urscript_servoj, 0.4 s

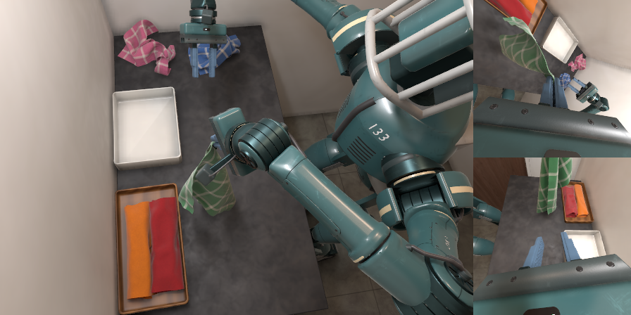R joints 65 66 -48 100 121 -79 -70, 458 -229 279, 9 74 -66, 96 12 27, 35. L joints 143 33 -117 98 -42 57 75, 457 42 413, 25 -50 -83, 30 -78 55, 2. Torso joints 325. Camera 511 372 1063, -12 -40 -91, -99 15 6
servoj([1.1377, 1.1454, -0.8320, 1.7502, 2.1074, -1.3851, -1.2294]) # right
rq_move(174) # right
servoj([2.4915, 0.5717, -2.0448, 1.7143, -0.7287, 0.9990, 1.3160]) # left
rq_move(250) # left
set_torso([0.325])

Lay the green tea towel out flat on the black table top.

servoj([1.0677, 1.1575, -0.8413, 1.8119, 2.1041, -1.2748, -1.1769]) # right
servoj([2.5078, 0.5813, -2.0615, 1.6954, -0.6813, 1.0222, 1.4217]) # left
rq_move(248) # left
